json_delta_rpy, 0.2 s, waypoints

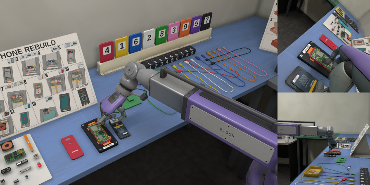R 646 -197 40, -2 -2 -100, 68 73 -2, 26, tips 16 17 107, 16 79 105, 7 36 87, -9 31 79, -18 32 70. Base. Camera 363 553 851, 18 -75 -63, -96 -26 3

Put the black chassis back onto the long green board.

{"arm": {"position": {"x": -20.4, "y": -16.2, "z": -9.2}, "rotation": {"roll": 0.4, "pitch": -0.4, "yaw": -1.9}, "grip": 0.27, "thumb": {"thumb_x": -0.7, "thumb_y": 0.0, "thumb_z": 0.7}, "index": {"index_x": -0.1, "index_y": 0.2, "index_z": 0.0}, "middle": {"middle_x": 0.0, "middle_y": -0.3, "middle_z": -0.4}, "ring": {"ring_x": -0.2, "ring_y": 0.1, "ring_z": -0.9}, "little": {"little_x": 0.6, "little_y": 0.2, "little_z": -0.4}}}
